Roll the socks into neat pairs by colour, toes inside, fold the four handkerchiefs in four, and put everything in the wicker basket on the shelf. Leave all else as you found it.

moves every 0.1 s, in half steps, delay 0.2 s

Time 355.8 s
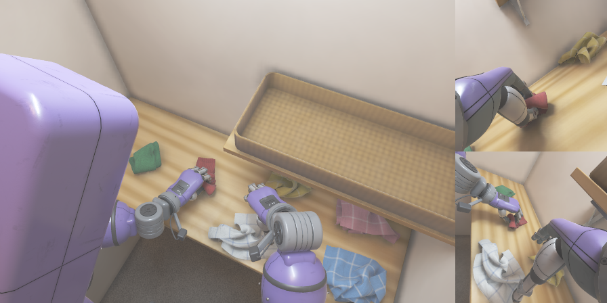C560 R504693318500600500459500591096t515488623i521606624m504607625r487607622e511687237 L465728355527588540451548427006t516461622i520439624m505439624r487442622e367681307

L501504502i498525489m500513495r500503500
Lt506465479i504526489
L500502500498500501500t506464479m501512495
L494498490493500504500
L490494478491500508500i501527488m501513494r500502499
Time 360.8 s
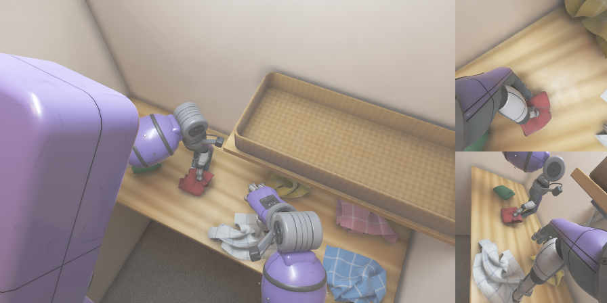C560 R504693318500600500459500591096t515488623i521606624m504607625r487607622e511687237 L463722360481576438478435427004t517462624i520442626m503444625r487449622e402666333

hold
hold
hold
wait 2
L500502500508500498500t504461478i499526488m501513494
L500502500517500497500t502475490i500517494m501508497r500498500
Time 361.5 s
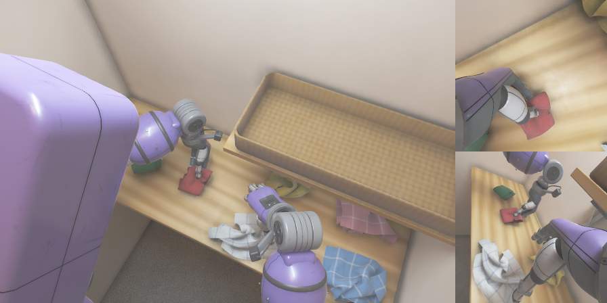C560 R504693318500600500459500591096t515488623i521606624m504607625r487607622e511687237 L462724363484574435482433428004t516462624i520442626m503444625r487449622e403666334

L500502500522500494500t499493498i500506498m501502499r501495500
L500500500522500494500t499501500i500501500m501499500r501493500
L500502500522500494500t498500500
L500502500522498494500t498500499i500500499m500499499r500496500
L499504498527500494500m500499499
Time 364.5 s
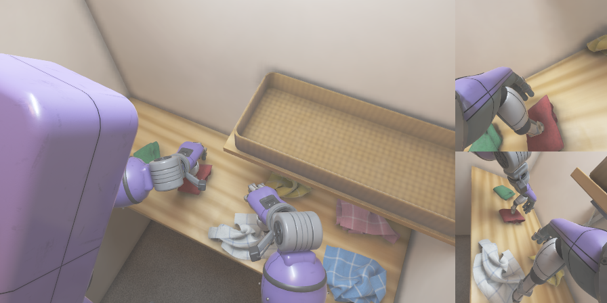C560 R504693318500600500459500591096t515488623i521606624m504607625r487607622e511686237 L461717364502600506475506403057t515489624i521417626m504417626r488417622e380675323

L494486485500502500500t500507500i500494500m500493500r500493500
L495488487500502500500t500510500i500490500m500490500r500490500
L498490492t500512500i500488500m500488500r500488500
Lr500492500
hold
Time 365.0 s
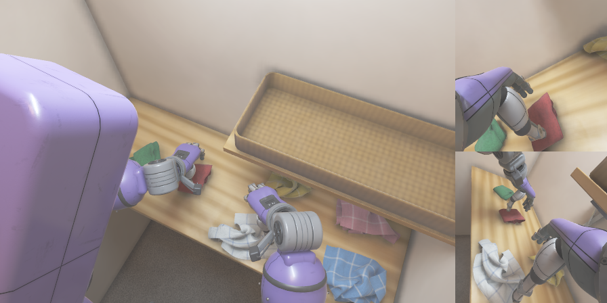C560 R504693318500600500459500591096t515488623i521606624m504607625r487607622e511686237 L460713360502600506474507404081t515501625i521405626m504405626r487404622e377674323

L500500500
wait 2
L498512501500496500500t500502500i500497500m500498500r500497500
L496524500500494500500t500503500m500497500r500496500e502504496
L496530500498492501500t500504499i500496499m500495499r500495500e504506495
L496528500498490501500m500497500r500497500e506508494
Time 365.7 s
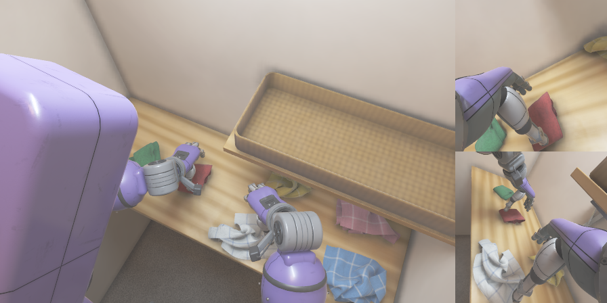C560 R504693318500600500459500591096t515488623i521606624m504607625r487607622e511686237 L460715360502600506476506403093t515507624i522398626m504400626r487399622e378675322

L497528499498490501500t500504499i500496499m500495500r500496500e508508491
L497528499500490500500i500495498
L497526499500494500500
L497526499
L500524500
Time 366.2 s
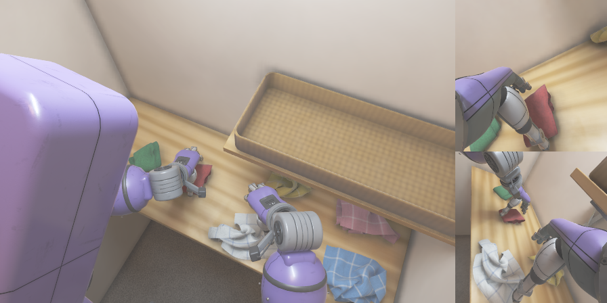C560 R504693318500600500459500591096t515488623i521606624m504607625r487607622e511686237 L459723360501600505484505401096t515512623i521398625m504394626r487393622e379677320

L500524500
L499524498
L499522498t500498501i500498500m500503500r500502500
L499516498t501494502i500501500m500502500r500507500
Lt500498501i500499500r500502500
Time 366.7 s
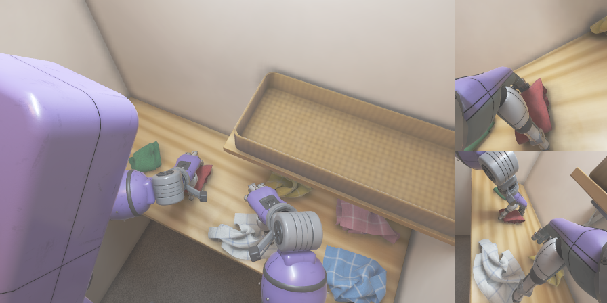C560 R504693318500600500459500591096t515488623i521606624m504607625r487607622e511686237 L458728360501600505484505402096t515512623i521399626m504394625r487393622e379678319

L500500500t500495502i500502501m500502500r500505500
Lt500485503i499508502m500505500r500505500
Lt500497500i500504500r500503500
Lt500498499i500500499m500505500r500503500
Lm500504500
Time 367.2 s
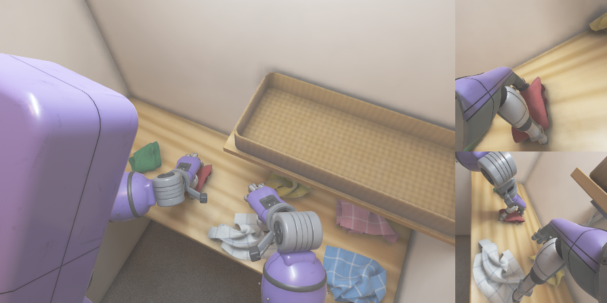C560 R504693318500600500459500591096t515488623i521606624m504607625r487607622e511686237 L459729360501600505483505402084t515501626i521404627m504399625r487401622e379678318

Lt500499499i500497498m500505500r500504500
Li500501498m501500500r500502500
Lt501480501i500503501m500505500r500502500
Lt502461497i500514501m500511499
L499500498502500499500t503451491i499523501m500517499r500503500
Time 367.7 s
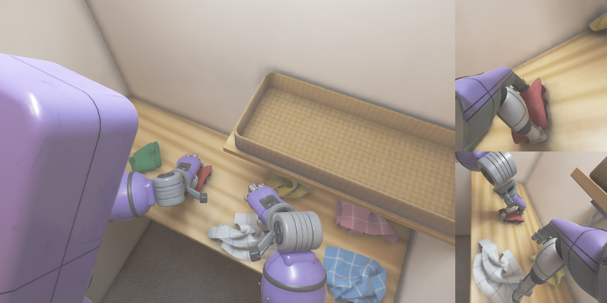C560 R504693318500600500459500591096t515488623i521606624m504607625r487607622e511686237 L459729360501600505484505402077t515498625i521407627m504404625r487405622e379678318

Lt503460487i499525497m500517498r500506500
Li500514495m500515498r500508500
Lt500498498i501503496m500506499
Lt498512505i501504497m500505501r500513500
Lt497528508i501497499m500498502r500510500
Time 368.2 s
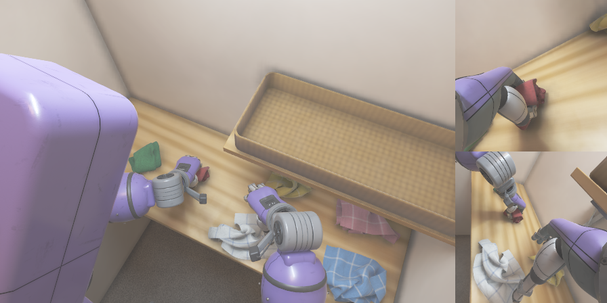C560 R504693318500600500459500591096t515488623i521606624m504607625r487607622e511686237 L458729360501600506484506402012t518453616i520427626m504426623r488413622e379678318

Lt497525507i500498500m500501502r500511500
Lt499527503i500491500m500494501r500499500
Lt500508500i500499500m500500501r500502500
Lt500503500i500498500m500497500r500498500
Lt500495499i500502500m500502499r500502500
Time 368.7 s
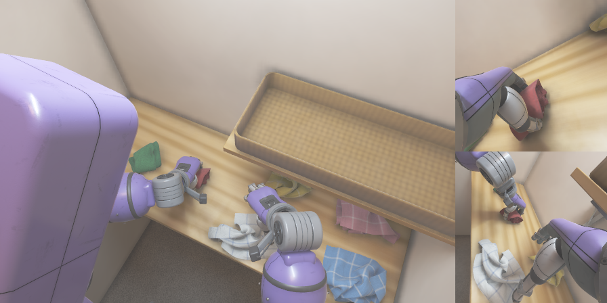C560 R504693318500600500459500591096t515488623i521606624m504607625r487607622e511686237 L458729360501600506484506402046t515485625i521423625m504424626r488422622e379678318

Lt500491499i500503500m500503499r500506500
L499500498t501483497i500508499m500506499
Lt502470492i500516497m500509498
Lt504460484i499524493m500513496r500504500
L500500500503500501500i499520494m500513497r500505500
Lt502483493i499514496r500507500
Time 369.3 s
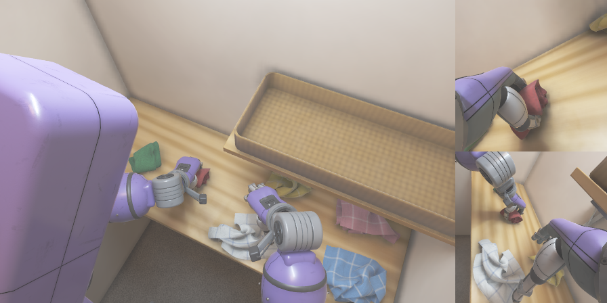C560 R504693318500600500459500591096t515488623i521606624m504607625r487607622e511686237 L458729360501600506484506402024t516469622i521431624m504429624r488428622e379678318

L502500499500500500500t501492498i500510498m500506500r500506500
L500500500t500498501i500507499m501504500r500505500
Lt500504502i501504500m501502500r500504500
Lt499510504i500499501m500500501r500504500
Lt499509503
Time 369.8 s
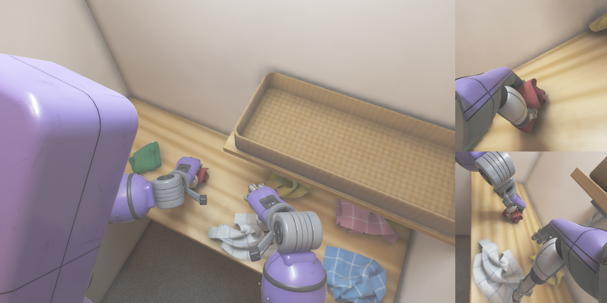C560 R504693318500600500459500591096t515488623i521606624m504607625r487607622e511686237 L458729360501600507484507402009t516461621i520436624m504436624r488437622e379679318

hold
Lt499502500m500501500r500502500
Li500501500
Lt500499500
hold
hold
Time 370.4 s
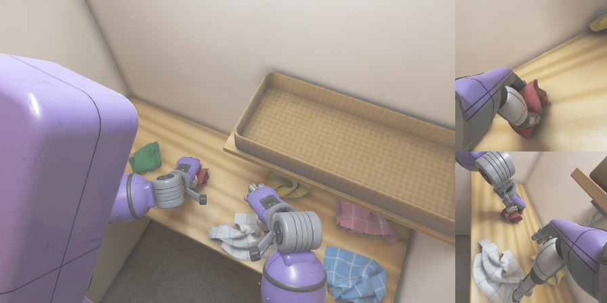C560 R504693318500600500459500591096t515488623i521606624m504607625r487607622e511686237 L458729360501600507484507402019t515470624i521435625m504437625r488441622e379679318

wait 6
L500488500502502499500
L500476500502504499500
L500470500503504501500
L500468500503506501500
L501454502506514499500e481482520
L502436503509522495500
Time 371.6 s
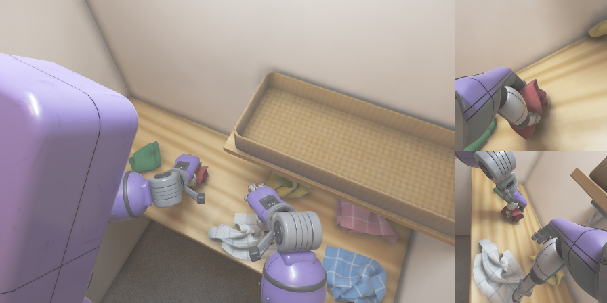C560 R504693318500600500459500591096t515488623i521606624m504607625r487607622e511686237 L458725360501600508481508402019t515470624i521435625m504437625r488441622e378678318

L503430505509528495500
L502426508511528496500
L501428506511528496500
L501432506510526497500
L500454504506518499500
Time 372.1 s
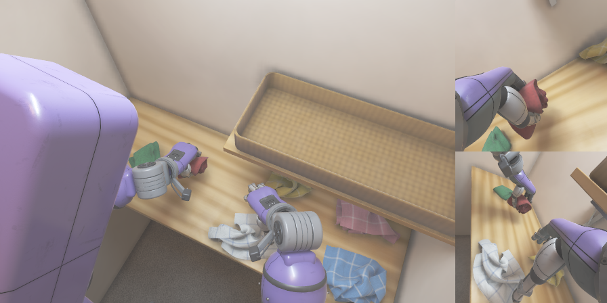C560 R504693318500600500459500591096t515488623i521606624m504607625r487607622e511686237 L459708361507599516462517409019t515470624i521435625m504437625r488441622e371672323

L501484502
hold
hold
hold
hold
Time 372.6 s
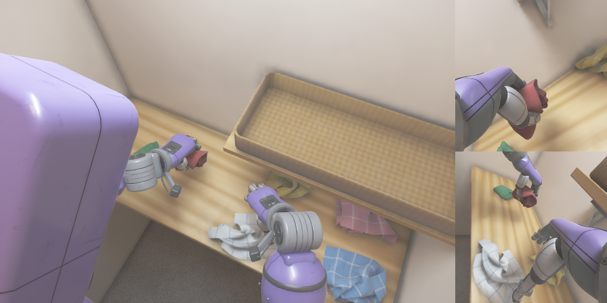C560 R504693318500600500459500591096t515488623i521606624m504607625r487607622e511686237 L459701362510598518453521414019t515470624i521435625m504437625r488441622e368668326

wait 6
L501498502500502500500
L505492509502508499500
L511480519503518498500
L516468528502528496500
L521452534502536496500
L523438533504540495500
L524424530504542495500
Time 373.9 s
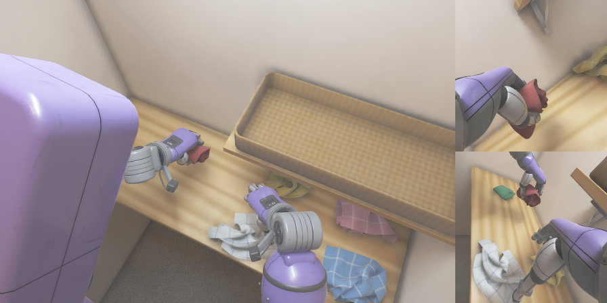C560 R504693318500600500459500591096t515488623i521606624m504607625r487607622e511686237 L461697365513597519444523420019t515470624i521435625m504437625r488441622e366664329

L525412527504542495500
L524404523504540495500
L522400518502538495500
L521394513502538495500
L519388510502536495500
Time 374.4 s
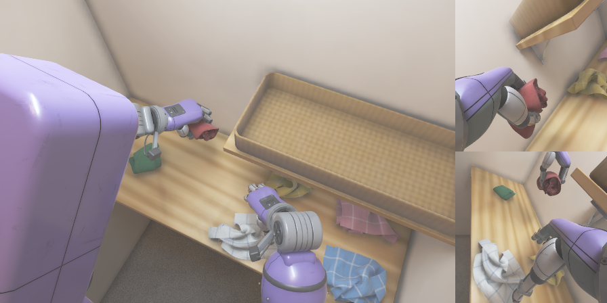C560 R504693318500600500459500591096t515488623i521606624m504607625r487607622e511686237 L468677372522596516420527446019t515470624i521435625m504437625r488441622e365651338

L518386504502534495500e515436531
L516386500500532496500e517434530
L511392499500528496500e518436524
L509402495501524497500e518444520
L506410494501522497500e517448513
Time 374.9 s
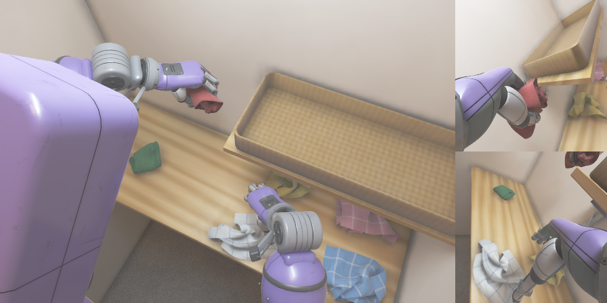C560 R504693318500600500459500591096t515488623i521606624m504607625r487607622e511687237 L473646374531595508408532475019t515470624i521435625m504437625r488441622e369632347

L505434493499516498500e515462510
L502454495499510498500e507474505
L501480497499504498500e502488503
hold
hold
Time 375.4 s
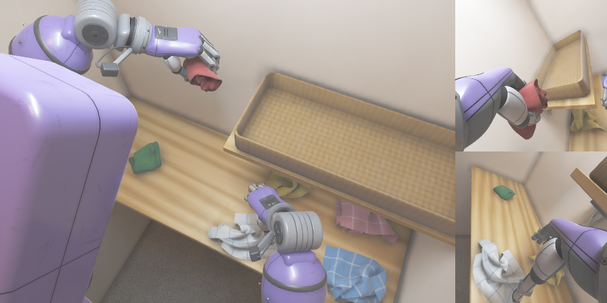C560 R504693318500600500459500591096t515488623i521606624m504607625r487607622e511686237 L475629373534594504407534489019t515470624i521435625m504437625r488441622e372623350

hold
hold
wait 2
L529498495500512504500
L559496487500524509500
L578496483501530511500
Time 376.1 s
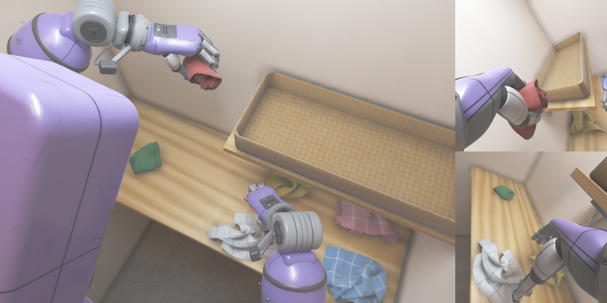C560 R504693318500600500459500591096t515488623i521606624m504607625r487607622e511687237 L476628373534594503406534491019t515470624i521435625m504437625r488441622e374623350

L576496484501530511500
L574496484500530509500
L571496483500528509500
L567504480503524510500
L565510477504520511500
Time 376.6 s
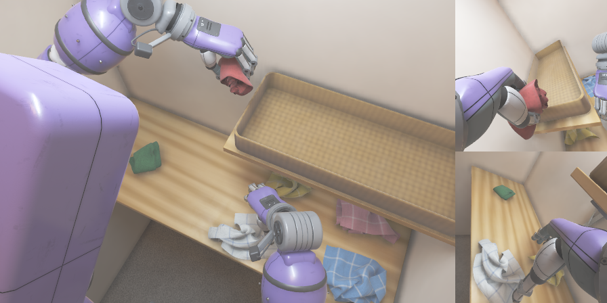C560 R504693318500600500459500591096t515488623i521606624m504607625r487607622e511687237 L493627369526597496405526515019t515470624i521435625m504437625r488441622e394620353

L560516475505518513500
L557514475505520513500
L557516475504520511500
L555520476504518511500
L537536484505512513500
